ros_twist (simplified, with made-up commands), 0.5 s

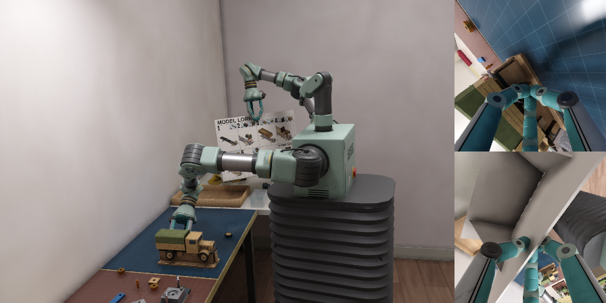R 446 -437 394, -17 20 -97, -63 73 26, 0, tips 0 -8 146, 5 5 146, -5 5 146. L 516 257 43, -11 74 -66, 10 -65 -75, 0, tips 0 8 147, 6 -3 148, -7 -4 147. Base. Camera -261 1431 704, 41 -88 -23, -91 -41 -8

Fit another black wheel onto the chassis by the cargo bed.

right_twist: {linear: {x: 0.000, y: -0.001, z: 0.000}, angular: {x: 0.00, y: 0.00, z: 0.00}}
right_gripper: {position: 0.027}
right_thumb: {thumb_x: 0.000, thumb_y: 0.000, thumb_z: 0.000}
right_index: {index_x: 0.000, index_y: 0.000, index_z: 0.000}
right_middle: {middle_x: 0.000, middle_y: 0.000, middle_z: 0.000}
left_twist: {linear: {x: -0.007, y: 0.032, z: 0.004}, angular: {x: 0.02, y: -0.01, z: -0.02}}
left_gripper: {position: 0.000}
left_thumb: {thumb_x: 0.000, thumb_y: 0.000, thumb_z: 0.000}
left_index: {index_x: 0.000, index_y: 0.000, index_z: 0.000}
left_middle: {middle_x: 0.000, middle_y: 0.000, middle_z: 0.000}
cmd_vel: {linear: {x: 0.000, y: 0.000}, angular: {z: 0.000}}
